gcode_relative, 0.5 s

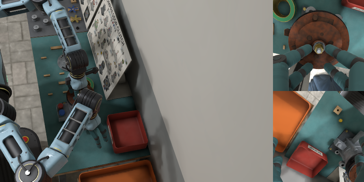R 368 -315 237, 0 0 -100, -51 86 0, 112, tips 19 -74 126, 19 74 126, -19 74 126, -19 -74 126. L 384 -114 201, 0 0 -100, 15 -99 0, 20, tips 19 18 131, 19 -18 131, -19 -18 131, -19 18 131. Base. Camera 135 -960 1553, 30 48 -82, 93 -35 13

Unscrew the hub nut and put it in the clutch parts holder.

T2 G91 G1 X10.1 Y15.7 Z0.6 A0.0 B-0.1 C-62.2 S20.6
